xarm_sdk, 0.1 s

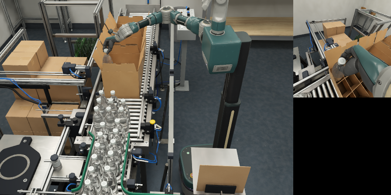R 703 -321 386, 40 23 -89, 52 -85 2, 18, tips 15 33 124, 21 66 125, 3 65 125, -12 60 121, -28 62 109. Base. Camera 522 1422 1436, -3 -76 -65, -100 7 -3
arm.set_servo_cartesian([702.8, -320.7, 386.2, 179.0, -27.6, 32.0])
arm.set_gripper_position(155)
arm.move_thumb(14.8, 33.2, 123.6)
arm.move_index(21.3, 66.3, 125.4)
arm.move_middle(3.0, 65.1, 125.2)
arm.move_ring(-12.3, 60.2, 121.1)
arm.move_little(-27.6, 62.0, 109.3)
base.move(0.0, 0.0, 0.0)

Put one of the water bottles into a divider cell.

arm.set_servo_cartesian([702.3, -320.9, 383.3, 179.1, -28.2, 32.0])
arm.set_gripper_position(21)
arm.move_thumb(19.5, 61.3, 111.5)
arm.move_index(20.2, 46.1, 118.3)
arm.move_middle(4.0, 54.8, 121.2)
arm.move_ring(-12.3, 60.1, 121.1)
base.move(-0.1, 0.3, 0.0)
